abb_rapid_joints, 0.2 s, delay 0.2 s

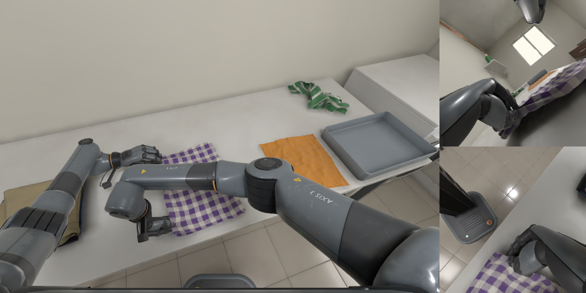R joints 62 -10 -83 58 -123 84 155, 312 163 847, 22 -68 -70, -22 67 -71, 0, tips 16 46 121, 24 58 124, 6 58 124, -13 54 121. L joints 26 34 -9 44 123 -82 -107, 563 255 848, 23 -67 -71, -22 67 -71, 0, tips 17 -44 121, 24 -58 124, 6 -57 124, -13 -53 121. Torso joints 754. Base. Head 0 52. Camera 126 0 1503, 62 0 -78, 0 -100 0
T_ROB_R: MoveAbsJ [62.2,-10.3,-82.7,58.4,-122.9,84.2,155.5], vmax, fine, tool0;
T_ROB_R: g_MoveTo 0.0;
T_ROB_R: Set_thumb [15.9,45.6,120.8];
T_ROB_R: Set_index [24.5,57.7,124.0];
T_ROB_R: Set_middle [5.6,57.5,123.7];
T_ROB_R: Set_ring [-13.2,53.7,121.1];
T_ROB_L: MoveAbsJ [25.6,34.4,-9.0,44.2,122.6,-82.0,-107.1], vmax, fine, tool0;
T_ROB_L: g_MoveTo 0.0;
T_ROB_L: Set_thumb [16.5,-44.3,120.8];
T_ROB_L: Set_index [24.5,-57.5,124.2];
T_ROB_L: Set_middle [5.6,-56.8,123.7];
T_ROB_L: Set_ring [-13.1,-53.1,121.3];
Set_torso [754.4];
Set_base [0.0,0.0,0.0];
Set_head [0.0,51.7];

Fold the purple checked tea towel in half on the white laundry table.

T_ROB_R: MoveAbsJ [61.8,-14.2,-82.9,53.0,-123.6,82.7,154.4], vmax, fine, tool0;
T_ROB_R: Set_thumb [20.2,64.8,111.0];
T_ROB_R: Set_index [23.6,44.5,118.3];
T_ROB_R: Set_middle [5.6,50.4,120.5];
T_ROB_R: Set_ring [-13.2,53.6,121.1];
T_ROB_L: MoveAbsJ [28.4,34.0,-8.0,36.6,121.6,-85.6,-110.6], vmax, fine, tool0;
T_ROB_L: Set_thumb [20.6,-63.9,111.1];
T_ROB_L: Set_index [23.4,-42.3,117.9];
T_ROB_L: Set_middle [5.6,-51.2,121.2];
T_ROB_L: Set_ring [-13.2,-53.1,121.3];
Set_head [-0.2,51.7];
